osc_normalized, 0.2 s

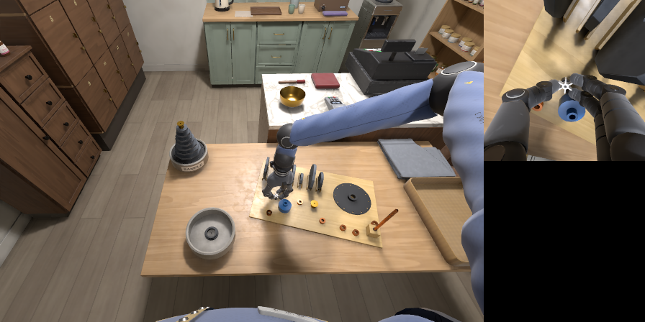R 669 -161 842, 0 0 -100, 31 -95 0, 16, tips 0 -20 176, 15 19 177, -15 19 178. Base. Head 0 50. Camera 135 -6 1728, 64 0 -77, 0 -100 0

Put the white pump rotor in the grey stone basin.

[0.000, 0.000, 0.000, 0.000, 0.000, 0.000, 0.98, 0.000, 0.000, 0.000, 0.000, 0.000, 0.000, 0.000, 0.000, 0.000, 0.000, 0.000, 0.000, 0.000, 0.000]
